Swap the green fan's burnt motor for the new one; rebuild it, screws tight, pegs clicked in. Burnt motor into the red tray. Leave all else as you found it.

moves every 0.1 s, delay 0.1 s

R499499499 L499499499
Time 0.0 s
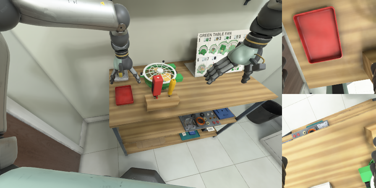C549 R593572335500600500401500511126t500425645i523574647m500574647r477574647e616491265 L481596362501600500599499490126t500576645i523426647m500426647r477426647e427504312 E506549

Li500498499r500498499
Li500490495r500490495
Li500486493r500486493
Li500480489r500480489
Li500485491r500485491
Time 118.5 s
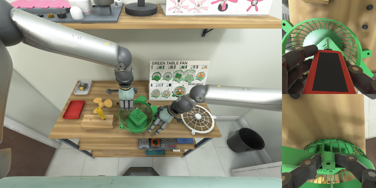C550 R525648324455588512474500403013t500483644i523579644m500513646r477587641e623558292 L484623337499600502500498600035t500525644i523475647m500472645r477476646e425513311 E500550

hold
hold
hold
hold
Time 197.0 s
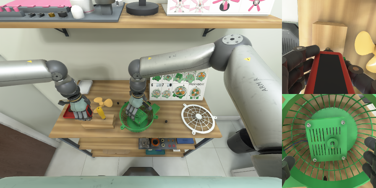C550 R498638336499600501433500426106t500438645i523561647m500561647r477561647e564536319 L424635328500600500498500600035t500526644i523477646m500473646r477474646e375531283 E500550

Rt500496501i500512498m500504500r500512498
Rt500492501i500522494m500508500r500522494
Rt500489500i500533487m500511500r500531488
Rt500491500i500529485m500509500r500529485
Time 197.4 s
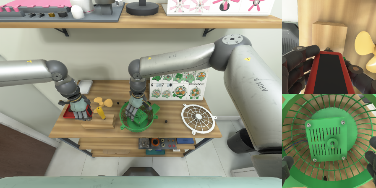C550 R498638336499600501433500426114t500434645i523572645m500565647r477572645e564536319 L424635328500600500498500600035t500526644i523477646m500473646r477474646e375531283 E500550

Ri500519488r500520488
hold
Ri500504497r500504497
hold
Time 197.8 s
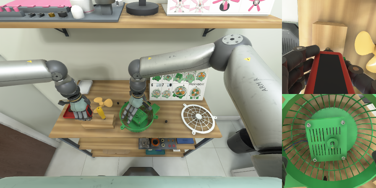C550 R498638336499600501433500426126t500425645i523601630m500574647r477602630e564536319 L424635328500600500498500600035t500526644i523477646m500473646r477474646e375531283 E500550

hold
hold
hold
hold
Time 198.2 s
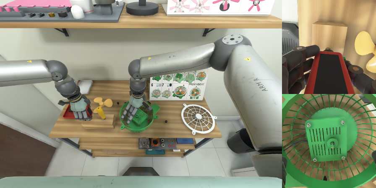C550 R498638336499600501433500426126t500424645i523603629m500574647r477603629e564536319 L424635328500600500498500600035t500526644i523477646m500473646r477474646e375531283 E500550

R503492498500497507500t500501500m500498500 L501489498
R505484497501493515500t500505500m500495500 L501475498
R510479495502489523500t500508500m500492500 L502458498
R512478491504486530500t500510499m500491499 L503446498
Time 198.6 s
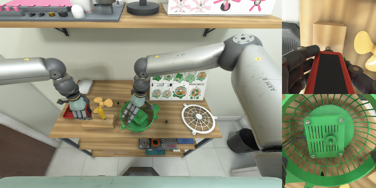C550 R499634335485599501439491422125t500428646i523603629m500570647r477603629e582536316 L425629327501600500498500600035t500526644i523477646m500473646r477474646e374527280 E500550

R512477491507484534500t500510499m500490499 L506442498e504473493
R511477492508485534500t500508499m500490499 L510444499e509465495
R510478493510486534500t500507500m500490500 L515446499e516459497
R510479493511487535500t500506500m500494501 L518447499e519458497
